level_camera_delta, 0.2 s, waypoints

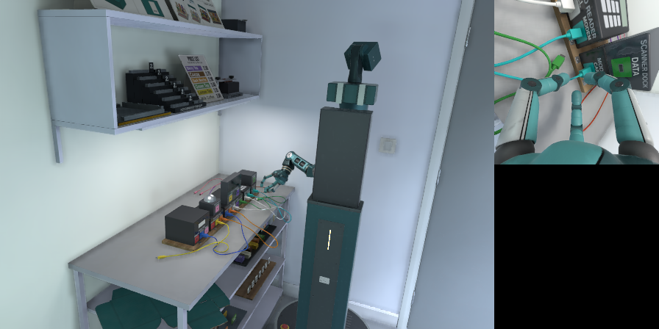R 136 764 1992, -74 67 8, -24 -37 90, 28, tips 0 -22 152, 19 11 153, -20 11 153. Base. Camera 1671, 1 30 95, 100 -4 0

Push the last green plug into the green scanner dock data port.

R498490500501501487499t500499500i500500500m500500500 B500500500
